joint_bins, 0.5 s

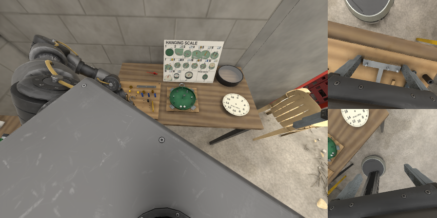R joints -32 146 36 127 -53 28 170, 422 -301 408, 0 0 -100, 0 -100 0, 110. L joints 51 74 -107 122 -44 -35 156, 237 431 15, 0 0 -100, -52 85 0, 106. Torso joints 896. Base. Head 34 63. Camera 102 36 724, 37 26 -89, 56 -83 0

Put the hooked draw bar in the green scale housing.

128 128 128 128 128 128 128 255 128 128 128 127 128 128 127 153 128 128 128 128 128 128
